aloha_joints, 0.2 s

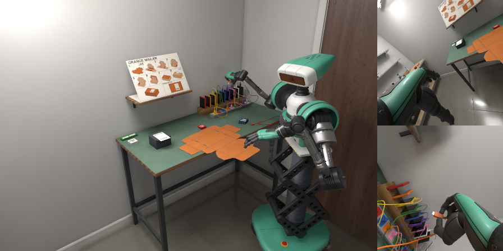R joints -8 57 49 127 2 -99 8, 315 -642 1176, -17 -71 -68, 70 -58 43, 1, tips 18 35 106, 19 59 107, 6 45 63, -10 43 56, -22 42 51. L joints 7 48 45 132 85 -96 -6, 370 341 1129, 24 -13 -96, -84 46 -27, 96, tips 15 12 123, 21 -106 124, 4 -106 125, -13 -107 122, -28 -104 102. Torso joints 273. Base. Camera 726 1411 1763, -3 -91 -42, -100 5 -4
[0.127, 0.830, 0.778, 2.307, 1.483, -1.683, -0.112, 1.00, 0.015, 0.012, 0.123, 0.021, -0.106, 0.124, 0.004, -0.106, 0.125, -0.013, -0.107, 0.122, -0.028, -0.104, 0.102, -0.134, 0.992, 0.852, 2.214, 0.042, -1.728, 0.146, 0.01, 0.018, 0.035, 0.106, 0.019, 0.059, 0.107, 0.006, 0.045, 0.063, -0.010, 0.043, 0.056, -0.022, 0.042, 0.051, 0.273, 0.000, 0.000, 0.000]

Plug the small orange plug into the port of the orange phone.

[0.123, 0.825, 0.787, 2.303, 1.485, -1.687, -0.120, 1.00, 0.015, 0.012, 0.123, 0.021, -0.106, 0.124, 0.004, -0.106, 0.125, -0.013, -0.107, 0.122, -0.028, -0.104, 0.102, -0.133, 0.993, 0.853, 2.223, 0.042, -1.736, 0.145, 0.01, 0.019, 0.040, 0.104, 0.020, 0.054, 0.105, 0.006, 0.044, 0.063, -0.011, 0.043, 0.056, -0.021, 0.041, 0.051, 0.273, 0.021, -0.044, 0.032]
